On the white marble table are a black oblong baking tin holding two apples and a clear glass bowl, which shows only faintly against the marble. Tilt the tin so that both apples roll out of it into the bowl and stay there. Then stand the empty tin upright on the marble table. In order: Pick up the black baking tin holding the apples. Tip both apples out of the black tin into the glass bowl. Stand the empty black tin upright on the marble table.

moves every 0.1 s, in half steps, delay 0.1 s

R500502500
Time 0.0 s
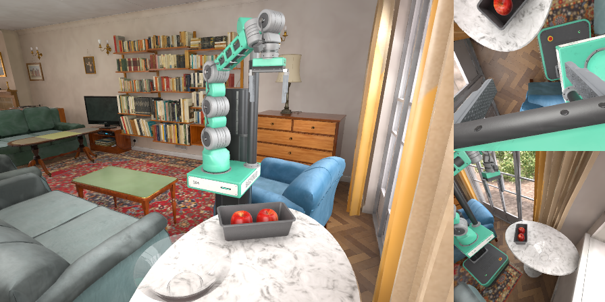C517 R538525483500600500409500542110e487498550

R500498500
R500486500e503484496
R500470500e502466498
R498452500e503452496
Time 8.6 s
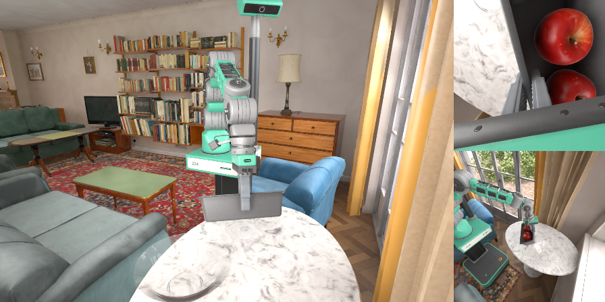C517 R510591401504597474487526596010e494492503

R412468401460502495500
R412470399460500495500
R412476399460500495500
R415480404458500495500
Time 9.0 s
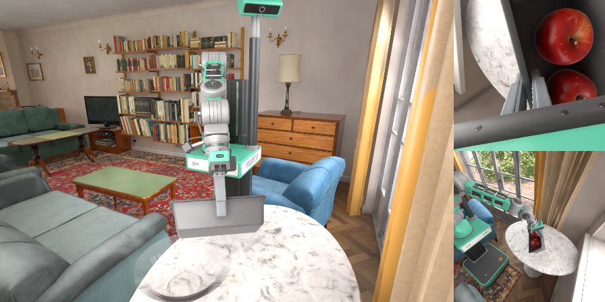C517 R494586382507586450488551585010e487493503

R422482411458500495500
R433482421456500494500
R445484433457500492500
R458486448455500492500
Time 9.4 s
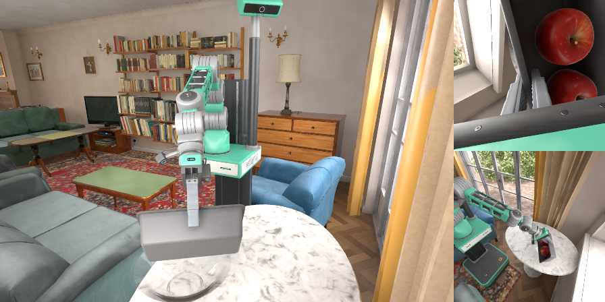C517 R480583366510569428490572568010e480497499

R472486463454502494500
R484486477454502494500
R495482485454500494500
R499484494458498495500
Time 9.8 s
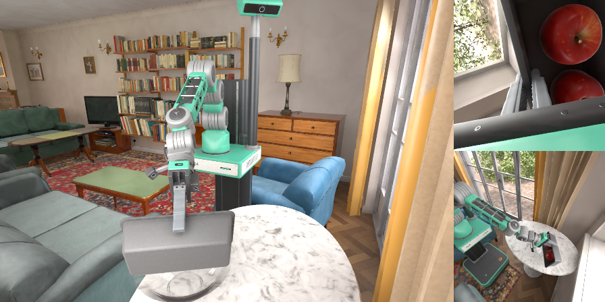C517 R475581359512545412494589545010e476501496

R501484496458500495500
R503486496461500493500
R502488498465500494500
R500492500467500494500
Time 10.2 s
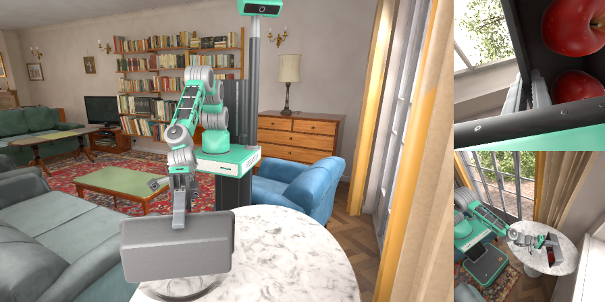C517 R475578358513520403497598520010e473506494

R498488500466500496500
R500492500468500496500
R500490500468500496500
R500490502468500495500
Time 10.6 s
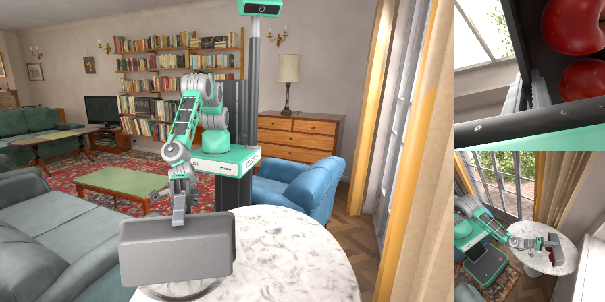C517 R475577357513499401500600499010e471514490

R500490502470500495500
R497494504474500498500
R499498504480500499500
R500498502e489526484
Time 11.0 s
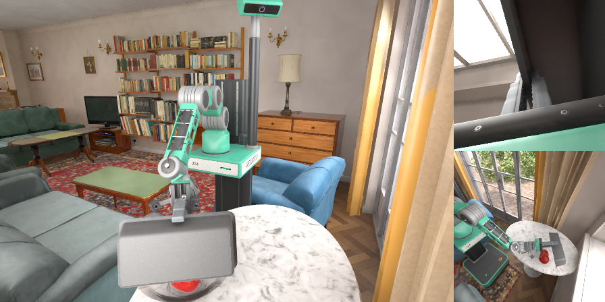C517 R475575358513481403502598481010e469524486

R502498500494498499500
Re494500489
R500500500498500500500e494500489
Re497498491
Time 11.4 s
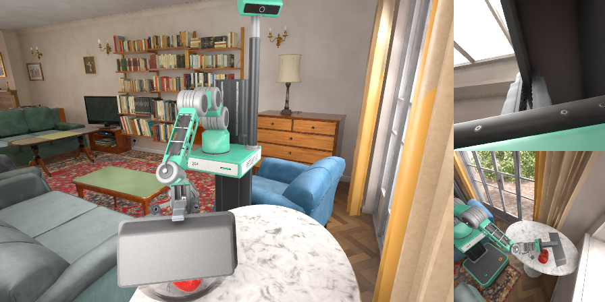C517 R475574358513477404503597478010e467528485

hold
hold
R500492500506500501500
R500482498516500503500
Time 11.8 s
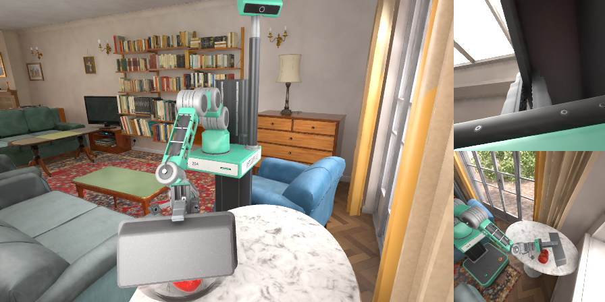C517 R475575358513477404503597478010e467528484

R502466498526500502500
R502464500534500504500
R505470507538500505500
R510482514539502507500
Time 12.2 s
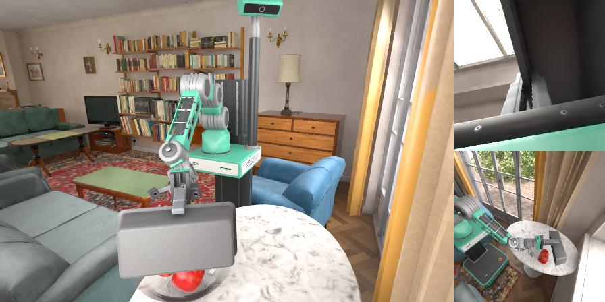C517 R475569357514496401501600496010e470514489

R520498524541502507500
R531506532541500507500
R539514543542500505500
R546514551542500505500
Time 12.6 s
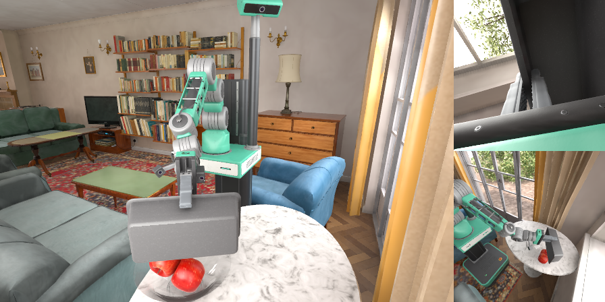C517 R480569362513524404497597523010e476499499

R555514558542500505500
R560514565542500505500
R565512570542500505500
R566514574542500505500
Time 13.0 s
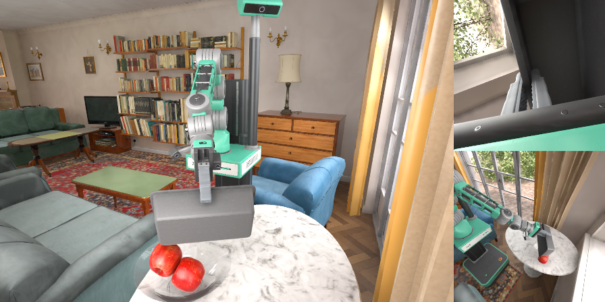C517 R489572374511550414494587549010e482489509

R570512577544498506500
R571512581544498506500
R571512581543498508500
R571510581541500507500
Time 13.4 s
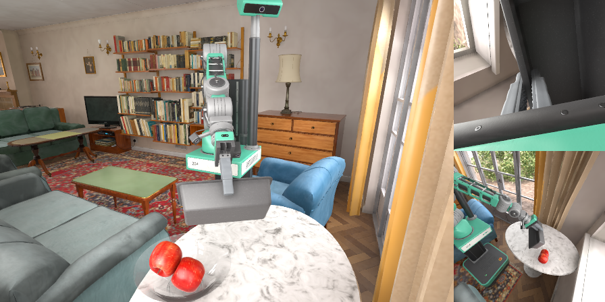C517 R502574388509572431491569571010e488484517

R569514579544500506500
R568514577544498506500
R560526573544498506500
R557536569544498506500
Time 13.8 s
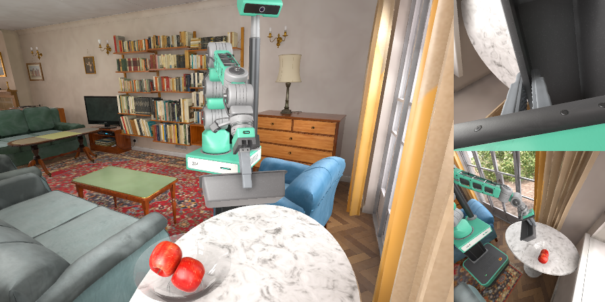C517 R514576403506588453489547588010e492482519

R550552564544498506500
R543564556544498506500
R532580548546498506500
R524588539546500506500
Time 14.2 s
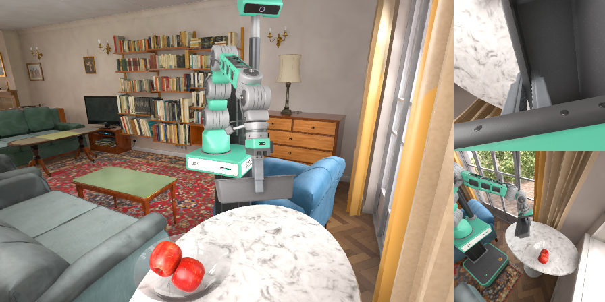C517 R523586415502598480487521597010e497486513

R511596528544500506500
R504598521542500505500
R499606516536498504500
R498612510528500503500
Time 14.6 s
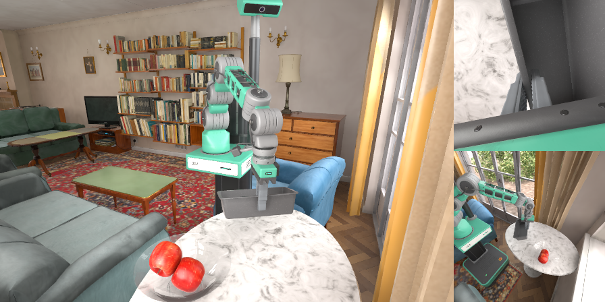C517 R526603420498600508487492599010e501498499

R499602506516500501500
R500578502
R500550502
R500536502498500500523
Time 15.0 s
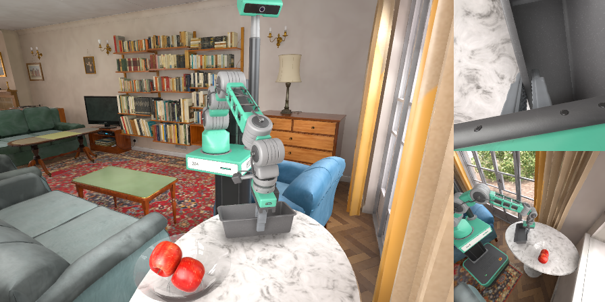C517 R526621421498599517487483598010e503511489

R500526502
hold
R500506502
hold
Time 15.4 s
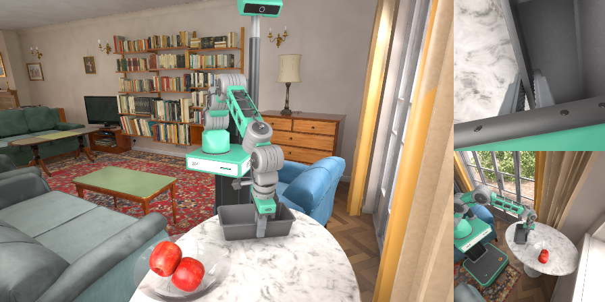C517 R525624421498599517487483598020e504513487

hold
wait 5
R500504500
hold
hold
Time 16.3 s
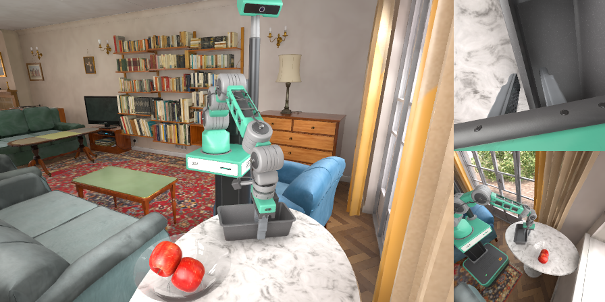C517 R525625421498599516487484598033e504513488

hold
R500488498
R501472496500500500540
R500444490500500500540
R500424488500500500540
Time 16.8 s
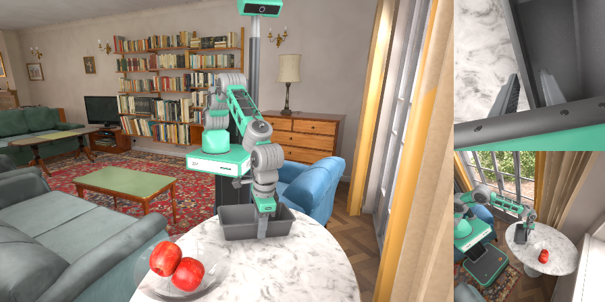C517 R526622421498599516487484598033e503512488

R500406486500500500540
R502398488500500500540
R502400490502500500540
R502408490502500500540
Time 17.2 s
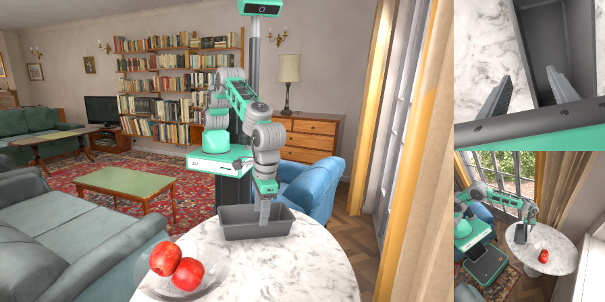C517 R526606419498599516487484598060e502507491

R499430494502500500540
R499452496500500500532
R500476498
R500492498
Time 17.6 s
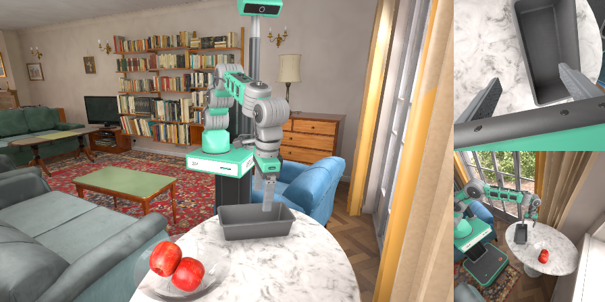C517 R526591417498599516487483598096e501504492

hold
hold
hold
hold
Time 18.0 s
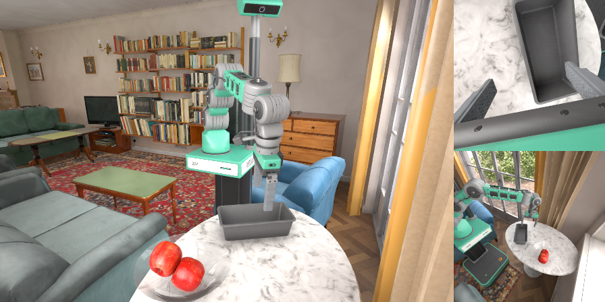C517 R526590417498599516487484598110e501504493

hold
hold
hold
hold
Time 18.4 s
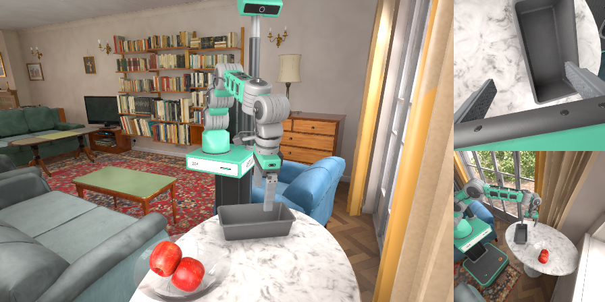C517 R526590417498599516487484598110e501504492

hold
hold
hold
hold
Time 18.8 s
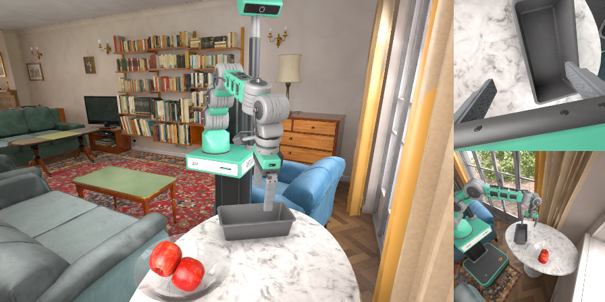C517 R526590417498599516487484598110e501504492

done
